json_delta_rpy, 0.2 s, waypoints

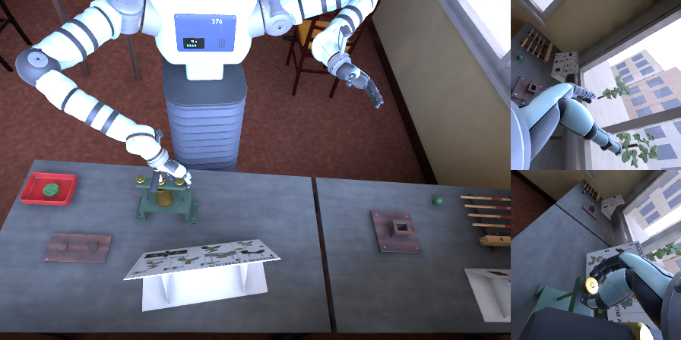R 441 -120 235, 0 0 -100, 52 85 0, 33, tips 12 17 104, 20 62 105, 5 62 105. L 456 361 617, 94 -28 17, -33 -88 35, 81, tips 13 10 103, 18 -89 104, 3 -89 105. Base. Camera 954 -74 1094, -52 21 -83, 18 98 13

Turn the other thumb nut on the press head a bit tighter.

{"right": {"position": {"x": -0.1, "y": -0.3, "z": -2.2}, "rotation": {"roll": -0.1, "pitch": -0.1, "yaw": -0.1}, "thumb": {"thumb_x": 0.2, "thumb_y": 0.1, "thumb_z": 0.0}, "index": {"index_x": -0.3, "index_y": 0.7, "index_z": -0.8}, "middle": {"middle_x": 0.2, "middle_y": 0.5, "middle_z": -0.8}}, "left": {"position": {"x": 0.1, "y": 0.6, "z": -0.2}, "rotation": {"roll": -0.1, "pitch": 0.0, "yaw": 0.0}}}
